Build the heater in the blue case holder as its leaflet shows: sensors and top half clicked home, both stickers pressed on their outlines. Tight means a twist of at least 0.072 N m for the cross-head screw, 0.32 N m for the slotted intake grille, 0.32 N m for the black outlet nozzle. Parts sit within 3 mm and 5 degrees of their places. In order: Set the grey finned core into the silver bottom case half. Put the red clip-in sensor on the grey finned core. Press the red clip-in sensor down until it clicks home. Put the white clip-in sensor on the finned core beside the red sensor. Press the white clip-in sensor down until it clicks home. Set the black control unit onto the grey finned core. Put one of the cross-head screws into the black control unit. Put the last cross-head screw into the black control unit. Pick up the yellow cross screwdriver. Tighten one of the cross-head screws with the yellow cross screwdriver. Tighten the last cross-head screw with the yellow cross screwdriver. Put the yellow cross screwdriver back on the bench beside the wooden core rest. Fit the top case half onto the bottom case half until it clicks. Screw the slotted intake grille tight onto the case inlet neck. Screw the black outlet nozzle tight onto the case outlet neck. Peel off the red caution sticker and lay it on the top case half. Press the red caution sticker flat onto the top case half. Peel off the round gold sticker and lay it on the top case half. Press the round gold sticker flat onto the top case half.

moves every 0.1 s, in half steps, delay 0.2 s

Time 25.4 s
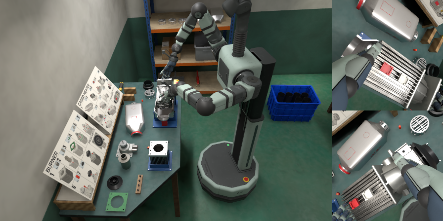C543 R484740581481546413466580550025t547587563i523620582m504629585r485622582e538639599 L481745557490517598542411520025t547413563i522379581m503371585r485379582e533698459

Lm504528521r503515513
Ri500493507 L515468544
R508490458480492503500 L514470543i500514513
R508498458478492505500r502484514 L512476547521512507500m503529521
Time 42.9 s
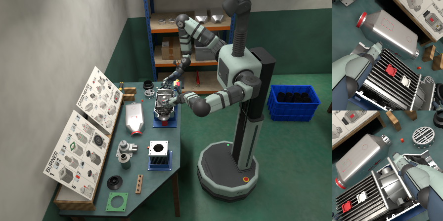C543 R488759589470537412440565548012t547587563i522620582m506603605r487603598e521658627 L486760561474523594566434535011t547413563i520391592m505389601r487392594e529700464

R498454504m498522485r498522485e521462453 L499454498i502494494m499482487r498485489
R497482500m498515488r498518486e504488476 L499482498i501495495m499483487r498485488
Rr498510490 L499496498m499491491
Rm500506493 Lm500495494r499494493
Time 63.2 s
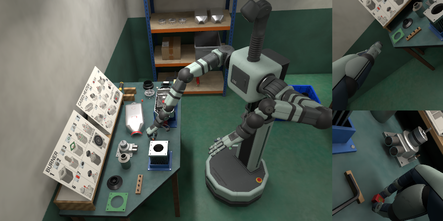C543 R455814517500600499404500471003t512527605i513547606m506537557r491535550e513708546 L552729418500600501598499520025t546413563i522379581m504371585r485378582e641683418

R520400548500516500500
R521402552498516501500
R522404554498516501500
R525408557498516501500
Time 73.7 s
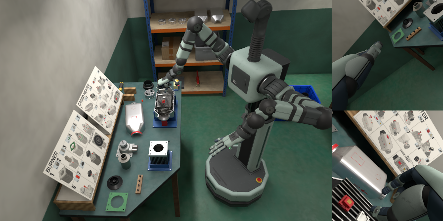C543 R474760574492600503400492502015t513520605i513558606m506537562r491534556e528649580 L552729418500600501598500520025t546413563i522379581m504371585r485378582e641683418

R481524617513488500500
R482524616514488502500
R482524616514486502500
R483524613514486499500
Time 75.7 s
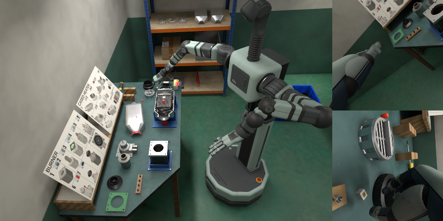C543 R459811662485592537408500462015t513520605i513559606m506537562r491534556e522712630 L552729419500600501598499520025t546413563i522379581m504371585r485378582e641683418

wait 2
R503498498
hold
R503498498
hold
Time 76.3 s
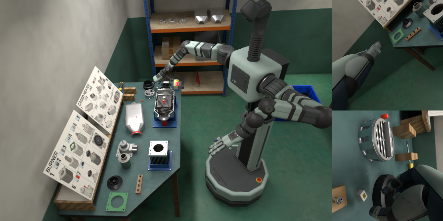C543 R459811661485592537408500462015t513520605i513559606m506537562r491534556e521712630 L552729419500600501598499520025t546413563i522379581m504371585r485378582e641683418

hold
R502500499
R502510496
R503522495
R503530495501502502500
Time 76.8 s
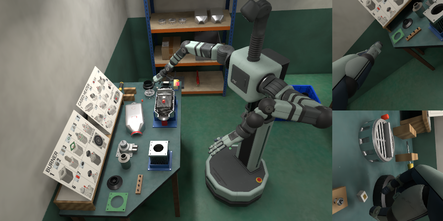C543 R459812661485591537408500462015t513520605i513559606m506537562r491534556e521713629 L552729419500600501598500520025t546413563i522379581m504371585r485378582e641683418

R502530496
R500524500
R500516503
hold
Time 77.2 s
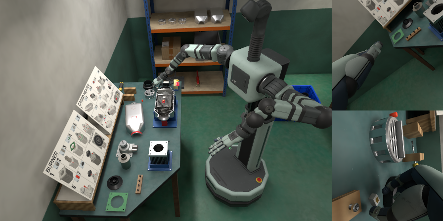C543 R459819660485591538407500463015t513520605i513559606m506537562r491534556e521720627 L552729419500600501598499520025t546413563i522379581m504371585r485378582e641683418

hold
hold
Rt500505500i500496500
Rt500506500i500494500
Rt500506500i500494500
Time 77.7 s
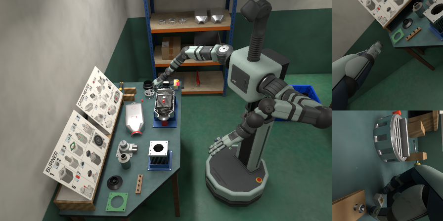C543 R459820660485591538407500463014t513521605i513558606m506537562r491534556e521721627 L552729419500600501598500520025t546413563i522379581m504371585r485378582e641683418

Rt500505500i501494500
Rt500505500i501494500
Rt500505500i501494500
Rt500501499i500496499
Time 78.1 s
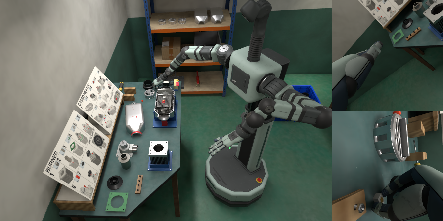C543 R459820660485591538407500463003t513528605i513551606m506537562r491534556e521721627 L552729419500600501598500520025t546413563i522379581m504371585r485378582e641683418

Rt500505498i500494498m500500499r500500499
Rt500506498m500500497r500500497
Rt501508498i501494498
Rm500500497r500500498
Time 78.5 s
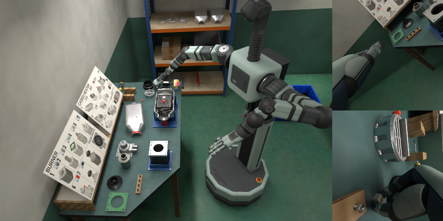C543 R459820661485591538407500463002t513528605i513549606m506537561r491534554e521721627 L552729419500600501598499520025t546413563i522379581m504371585r485378582e641683418

Rt501506498m500500497r500500498
hold
R502482496500502500500
R504452492r500501499
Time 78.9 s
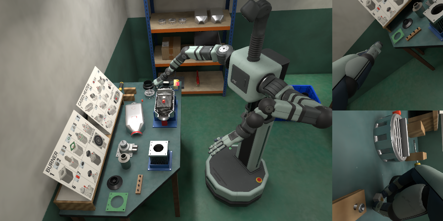C543 R459820661485591538407500463002t513528604i513549606m506537557r491534552e521721627 L552729419500600501598499520025t546413563i522379581m504371585r485378582e641683418

R505434483498504501500
R508430471498506501500e489410499
R510430464500506500500e480412475 Le500496500
R508420458500508500500e480406465
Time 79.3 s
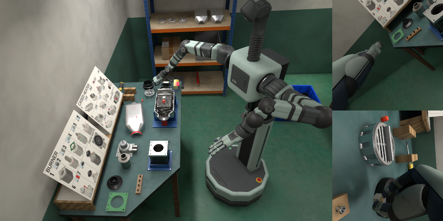C543 R459808657486591538406499465002t513528604i513549606m506537557r491535551e520706629 L552728419500600501598499520025t546413563i522379581m504371585r485378582e641683418

R510410451500510500500e489396460
R512400444498512501500e497392454
R514398443500512503500e506394449
R514400443501512502500
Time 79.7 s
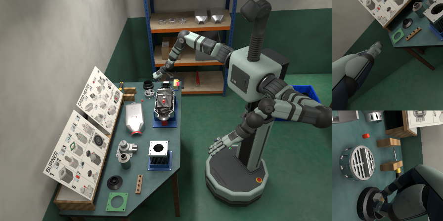C543 R461790647488592538404499472002t513528604i513549606m506537557r491535551e518684620 L552729419501600501598499520025t546413563i522379581m504371585r485378582e641683418

R514404440500512500500
R517414431500512500500
R518430419500512500500
R519452408498512501500
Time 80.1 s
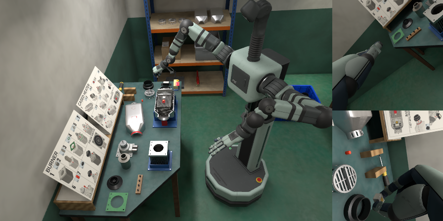C543 R464770633490591540402498481002t513528604i513549606m506537557r491535551e522663608 L552729419500600501598500520025t546413563i522379581m504371585r485378582e641683418

R522472399498514501500
R524488392500514500500
R523496387500512500500
R523500387498512501500
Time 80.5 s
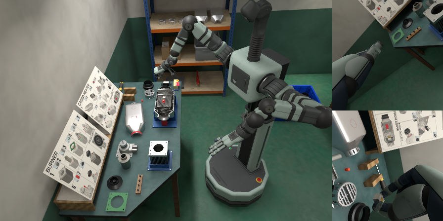C543 R469762612494591540400497491002t513528604i513549606m506537557r491535551e524654590 L552729419500600501598500520025t546413563i522379581m504371585r485378582e641683418

R524502389498512501500
R525506393499512498500
R523512397497512500500
R518522417498510501500
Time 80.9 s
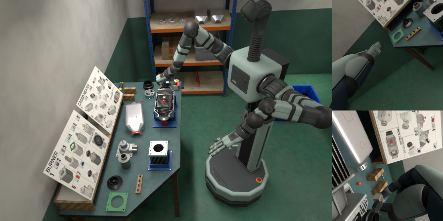C543 R474763588497591541400497499002t513528604i513549606m506537557r491535551e525654567 L552729418500600501598499520025t546413563i522379581m504371585r485378582e641683418

R514534443500506500500
R506530469500504500500
R501516492
hold
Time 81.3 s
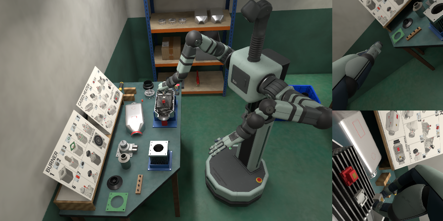C543 R477769574499591541400497504002t513528604i513549606m506537557r491535551e526660553 L552729418500600501598500520025t546413563i522379581m504371585r485378582e641683418

hold
R502498503
hold
hold
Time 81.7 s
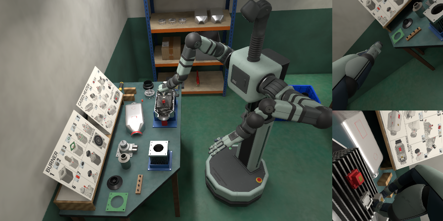C543 R476769574499591541400496505002t513528604i513549606m506537557r491535551e525661553 L552729418500600501598500520025t546413563i522379581m504371585r485378582e641683418

R499500506
R499500506
hold
hold
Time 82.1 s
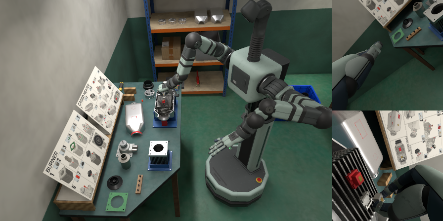C543 R476769574499591541400496505002t513528604i513549606m506537557r491535551e525661553 L552729418500600501598500520025t546413563i522379581m504371585r485378582e641683418

hold
R502506503
R504512505500498503500
R502516506
R503516508
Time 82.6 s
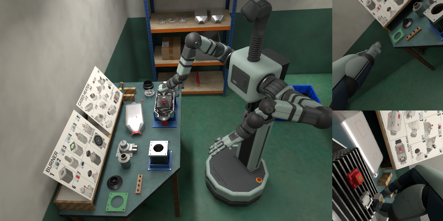C543 R476770574498591541400496504002t513528604i513549606m506537557r491535551e525662552 L552729418500600501598500520025t546413563i522379581m504371585r485378582e641683418

hold
hold
hold
R501502502501498502500
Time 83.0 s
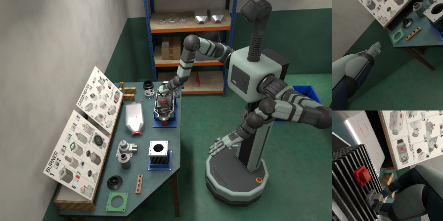C543 R477773575497591541400495504002t513528604i513549606m506537557r491535551e523664552 L552729418500600501598500520025t546413563i522379581m504371585r485378582e641683418

R501504502t500506499
R501506502
R500504503
R500504503
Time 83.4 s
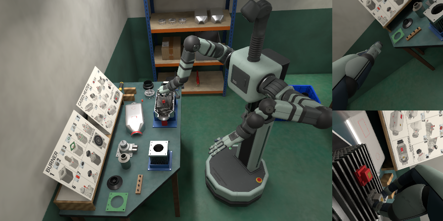C543 R477773575496591541400495503002t513528605i513549606m506537557r491535551e523665551 L552729418500600501598500520025t546413563i522379581m504371585r485378582e641683418

R501506504
hold
hold
R500502503500502500500
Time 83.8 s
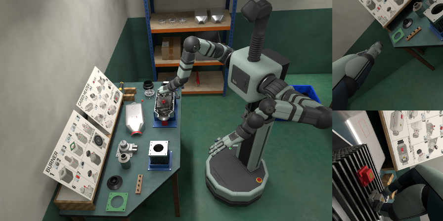C543 R477774575496591541400494503002t512528605i513549606m506537557r491535551e523665551 L552729418500600501598500520025t546413563i522379581m504371585r485378582e641683418

R500502503500504500500
R501500502500506500500
R501500502498506501500
R501502502
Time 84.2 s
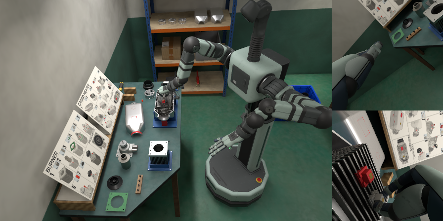C543 R476774575497591542400494506002t512528605i513549606m506537557r491535551e523666551 L552729418500600501598499520025t546413563i522379581m504371585r485378582e641683418

R501504502
hold
hold
R502500503t503506499
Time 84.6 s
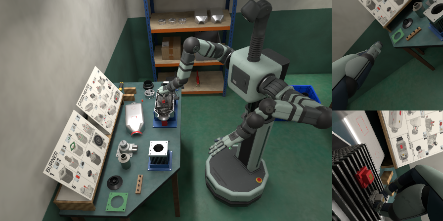C543 R476774575497591541400494507002t511529605i513549606m506537557r491535551e523666550 L552729418500600501598500520025t546413563i522379581m504371585r485378582e641683418

R502498503500502503500
R501496502501504507500
R501496502501504507500
R502496503499502506500
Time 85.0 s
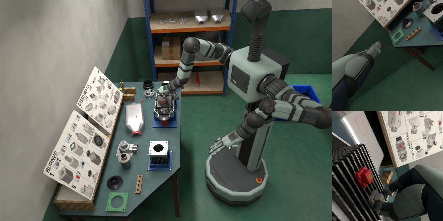C543 R476774575496591541401491508002t512528605i513549606m506537557r491535551e523667549 L552729418500600501598500520025t546413563i522379581m504371585r485378582e641683418

hold
hold
R500500503
hold
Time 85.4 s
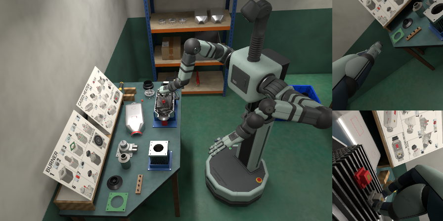C543 R477773575494591541401489509002t513528605i513549606m506537557r491535551e523667548 L552729418500600501598500520025t546413563i522379581m504371585r485378582e641683418

R500500503502498499500
R500498503502498496500
R500498503501496494500
R500498503501494494500
R501502502501496494500
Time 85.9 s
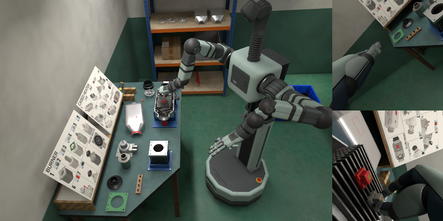C543 R476773575495591542401491508002t513528605i513549606m506537557r491535551e523666549 L552729418500600501598500520025t546413563i522379581m504371585r485378582e641683418

R500502503501498494500
R500504503500498497500
R500504503
R501504502
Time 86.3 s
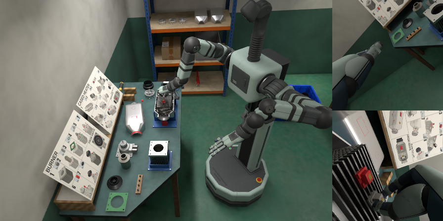C543 R476774575498590543400495505002t513528605i513549606m506537557r491535551e523666550 L552729418500600501598500520025t546413563i522379581m504371585r485378582e641683418

hold
hold
Rt501505499i501496499
Rt500502500i500499500
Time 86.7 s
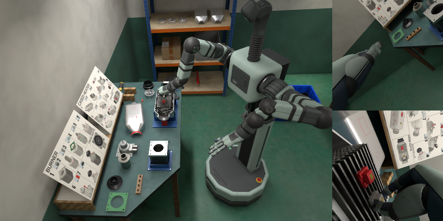C543 R476774575497590543400495505002t513528605i513549606m506537557r491535551e523666550 L552729418500600501598500520025t546413563i522379581m504371585r485378582e641683418

Rt500499500i500501500
hold
Rt501499500
Rt501499500i500501500
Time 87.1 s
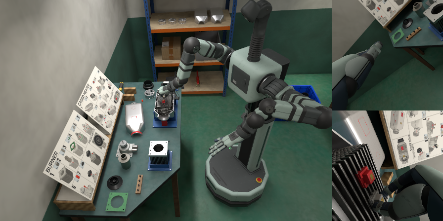C543 R476774575497590543400495505004t512527605i513550606m506537557r491535551e523666550 L552729418500600501598500520025t546413563i522379581m504371585r485378582e641683418

Rt501496500i500503500
Rt501493500i499506500m500500502r500500501
Rt501492499r500499503
Rm500501503r500499504
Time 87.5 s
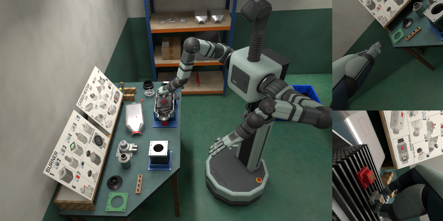C543 R476774575497590543400495505008t512525605i513553606m506537557r491535551e523666550 L552729418500600501598500520025t546413563i522379581m504371585r485378582e641683418

Rm500500502
Rt501498500
Rm499500502r500500501
R501494504t501500500
R501488504
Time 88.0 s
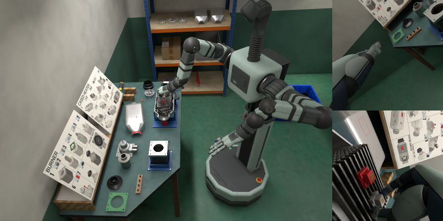C543 R476774575497590543400495505015t512519604i512556606m506537560r491534555e523666550 L552729418500600501598500520025t546413563i522379581m504371585r485378582e641683418

R501480502t500502500m500500501
R504476502t500503500
R518484504
R532494505
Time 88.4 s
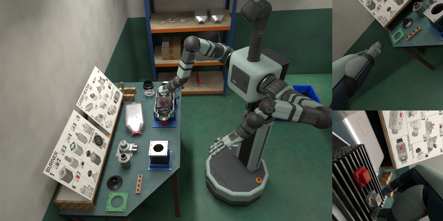C543 R476771575497590543400495505014t513520604i512556606m505537562r491534555e525663551 L552729418500600501598500520025t546413563i522379581m504371585r485378582e641683418

R525500506
R510504503
R501508502
R500510503
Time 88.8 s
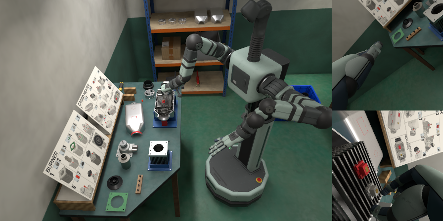C543 R481770575497590543400495505012t513522604i512556606m505537562r491534555e526662550 L552729418500600501598500520025t546413563i522379581m504371585r485378582e641683418

R501510504
R501510504
R502512503
R501516502
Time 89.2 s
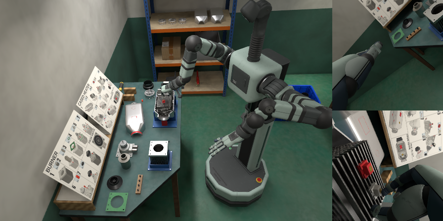C543 R481772575497590543400494505012t513522604i512556606m505537562r491534555e525664549 L552729418500600501598500520025t546413563i522379581m504371585r485378582e641683418

R501520502i500501499
R501522502
Ri501501500
R503520500
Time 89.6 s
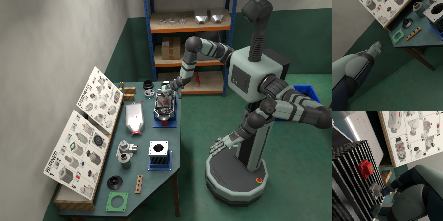C543 R481772575496590543400493505012t513522604i512556605m505537562r491534555e525665548 L553729418500600501598500520025t546413563i522379581m504371585r485378582e641683418

hold
hold
R498500501
R493480501i500502502
R486456501
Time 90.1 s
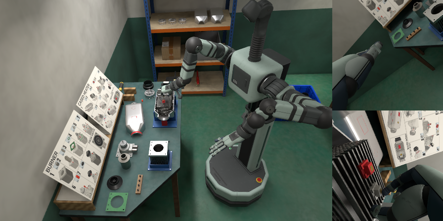C543 R480772575495590543400493505012t513522604i512556604m505537562r491534555e525665549 L553729418500600501598500520025t546413563i522379581m504371585r485378582e641683418

R488438502i500499500
R491438502
R491450502
R494472502
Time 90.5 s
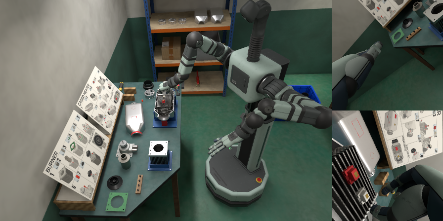C543 R477763575497590543400495505012t513522604i513557606m505537562r491534555e530655553 L552729418500600501598499520025t546413563i522379581m504371585r485378582e642683418

hold
hold
R500500503
R501500507t499498501i499502500
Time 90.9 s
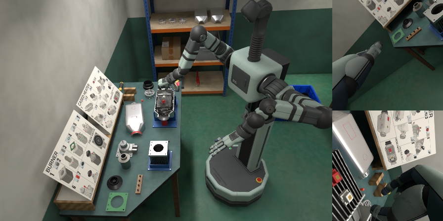C543 R476758575497590543400495505012t513522604i513557605m505537562r491534555e532653555 L552729418500600501598500520025t546413563i522379581m504371585r485378582e641683418

R503508533497500500500t499494501i499506500
R503520564492502499500t500491500i500509500
R501528591489502499500t500489500i500511500
R499534608487502500500t500489500i500511500
